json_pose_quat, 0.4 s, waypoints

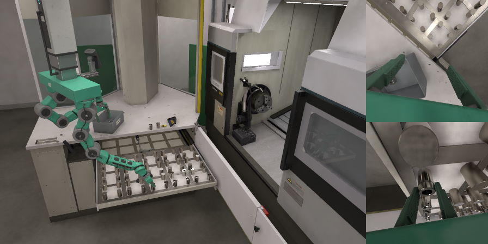R 369 -442 43, 45 -15 -88, 31 95 0, 36. L 344 204 454, 8 -9 -99, -100 4 -9, 104. Base. Camera -730 -1846 1497, 65 63 -44, 70 -72 0
{"right": {"position": [0.369, -0.442, 0.043], "rotation": [0.240, 0.151, 0.958, -0.038], "gripper": 0.036}, "left": {"position": [0.344, 0.204, 0.454], "rotation": [0.002, 0.689, -0.722, 0.063], "gripper": 0.104}, "base": [0.000, 0.000, 0.000]}

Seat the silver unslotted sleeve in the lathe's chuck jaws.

{"right": {"position": [0.369, -0.442, 0.066], "gripper": 0.000}, "left": {"position": [0.344, 0.204, 0.453]}}
